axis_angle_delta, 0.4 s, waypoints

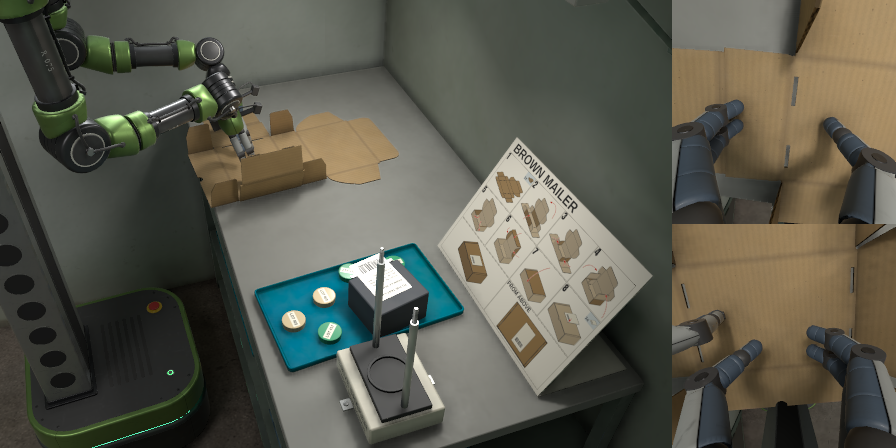R 461 -9 857, 24 -2 -97, 2 -100 3, 49, tips 0 -33 145, 12 33 147, -12 32 147. L 495 132 821, 24 3 -97, 3 -100 -3, 89, tips 0 53 146, 12 -52 147, -12 -53 146. Base. Camera 175 -1364 1814, 28 70 -66, 93 -37 0

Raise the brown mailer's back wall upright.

right position: -0.3 0.0 -4.5; rotation: 0.59 0.79 -0.18 0.5; gripper: 5.1; thumb: 0.0 -0.2 0.0; index: 0.0 0.0 0.0; middle: 0.0 0.1 0.0
left position: 0.1 0.2 1.1; rotation: 0.08 -0.99 -0.14 0.3; gripper: 8.6; thumb: 0.0 -0.1 0.0; index: 0.0 0.0 0.0; middle: 0.0 0.2 0.1
base: 0.0 0.0 0.0
